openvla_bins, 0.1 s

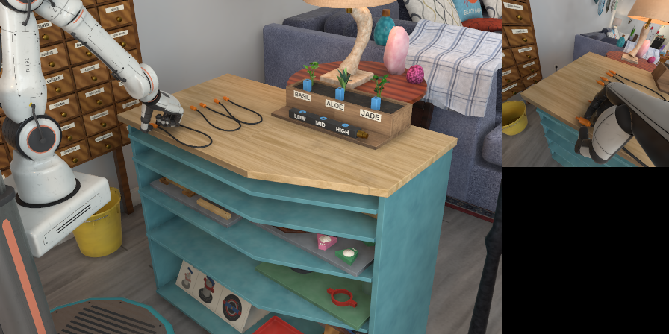R -326 -130 1803, -27 71 64, 59 -40 70, 7, tips 24 46 155, 25 86 156, 9 62 105, -14 57 94, -31 56 85. Camera 738, -5 -87 -48

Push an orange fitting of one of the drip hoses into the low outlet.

128 128 128 128 128 128 14 128 128 128 128 127 128 128 128 128 128 128 128 128 128 128
